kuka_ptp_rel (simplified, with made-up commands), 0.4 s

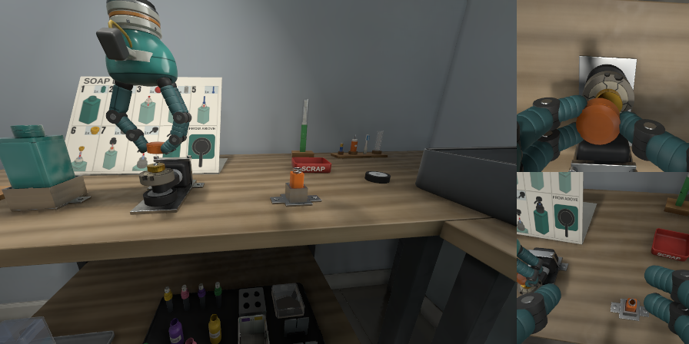R joints 114 28 -38 127 61 -107 157, 407 100 298, 58 49 -65, 65 -76 0, 62, tips 0 -40 145, 12 39 146, -12 39 146. L joints -48 118 81 123 105 -82 -8, 385 309 108, 1 1 -100, -50 87 0, 21, tips 0 18 144, 12 -19 146, -12 -20 146. Torso joints 380. Base. Head 24 17. Camera 180 38 149, 88 39 -29, 40 -91 0

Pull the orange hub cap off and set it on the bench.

R: PTP_REL {A1 0.06, A2 -0.08, A3 -0.05, A4 -0.02, A5 -0.03, A6 -0.04, A7 0.06}
L: PTP_REL {A1 0.73, A2 6.80, A3 -0.02, A4 -3.44, A5 0.97, A6 1.07, A7 -10.98}
L: GRIP(6.3)
